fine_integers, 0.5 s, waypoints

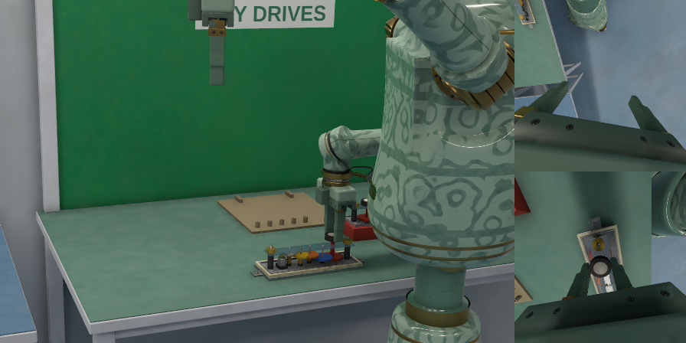R 172 -306 876, 0 0 -100, -34 94 0, 37. L 443 241 1337, 0 0 -100, 0 100 0, 110. Base. Camera 435 1553 1550, -4 -96 -27, -100 4 3
17207,-30562,87644,5383,-30927,-60,3670,44344,24139,133698,33,-31383,9,11000,0,0,0

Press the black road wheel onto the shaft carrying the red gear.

17170,-30508,86335,5374,-30937,-54,0,44344,24139,133697,33,-31380,8,11000,8,2,2
